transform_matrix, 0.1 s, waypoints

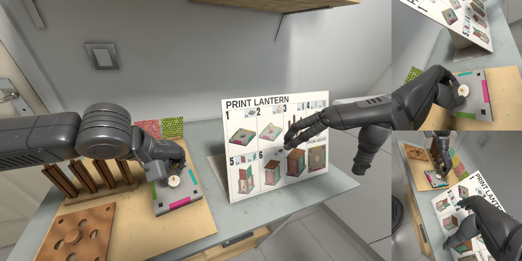R 356 -318 207, 0 0 -100, 71 71 0, 96, tips 15 -12 123, 21 106 124, 4 106 125, -13 107 122, -28 104 102. L 453 -7 72, -2 0 -100, -61 79 1, 19, tips 15 -24 124, 15 -71 126, 6 -43 74, -10 -40 65, -21 -39 59. Base. Head -10 21. Camera 214 -19 397, 80 -17 -58, -18 -98 4
right matrix: -0.707 0.707 0.001 0.356 0.707 0.707 0.002 -0.318 0.001 0.002 -1.000 0.207; gripper: 0.096; thumb: 0.015 -0.012 0.123; index: 0.021 0.106 0.124; middle: 0.004 0.106 0.125; ring: -0.013 0.107 0.122; little: -0.028 0.104 0.102
left matrix: -0.793 -0.609 -0.018 0.453 -0.609 0.793 -0.003 -0.007 0.017 0.008 -1.000 0.072; gripper: 0.019; thumb: 0.015 -0.024 0.124; index: 0.015 -0.071 0.126; middle: 0.006 -0.043 0.074; ring: -0.010 -0.040 0.065; little: -0.021 -0.039 0.059
base: 0.000 0.000 0.000
head: -0.182 0.370

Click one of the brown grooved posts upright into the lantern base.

right matrix: -0.707 0.707 0.016 0.356 0.707 0.707 -0.003 -0.318 -0.013 0.009 -1.000 0.206
left matrix: -0.796 -0.606 -0.014 0.454 -0.606 0.796 -0.005 -0.004 0.014 0.005 -1.000 0.089; gripper: 0.017; thumb: 0.015 -0.025 0.124; index: 0.015 -0.069 0.126; middle: 0.006 -0.043 0.075; ring: -0.010 -0.040 0.066
